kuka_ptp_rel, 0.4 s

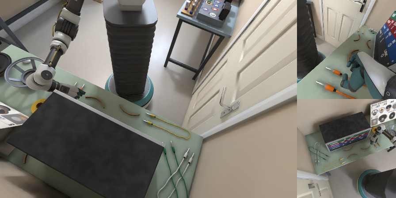R joints 24 31 63 69 -99 -69, 407 -358 831, -31 15 -94, 42 91 1, 13, tips 17 27 107, 17 66 108, 6 44 74, -10 40 66, -21 39 60. Torso joints 427. Base. Camera 892 -109 1632, -44 18 -88, 17 98 12

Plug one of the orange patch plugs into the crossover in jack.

PTP_REL {A1 -4.58, A2 0.67, A3 5.15, A4 1.41, A5 1.91, A6 1.71}
GRIP(13.2)
